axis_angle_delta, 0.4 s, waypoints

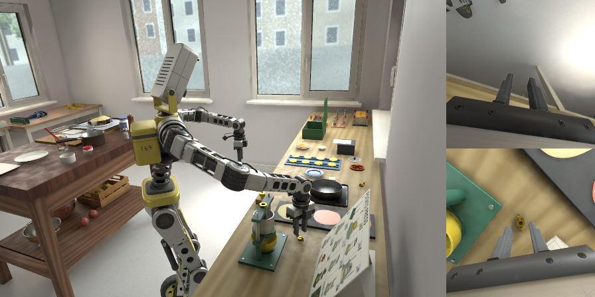R 483 -430 47, 0 0 -100, 97 25 0, 32. L 450 221 127, 0 0 -100, 52 86 0, 28. Base. Camera -55 -1364 807, 23 91 -35, 96 -27 -6

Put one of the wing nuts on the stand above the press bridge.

right position: 0.0 0.0 -3.3; rotation: 0.04 0.43 0.90 0.2
left position: 0.0 0.0 0.0
base: 0.0 0.0 0.0
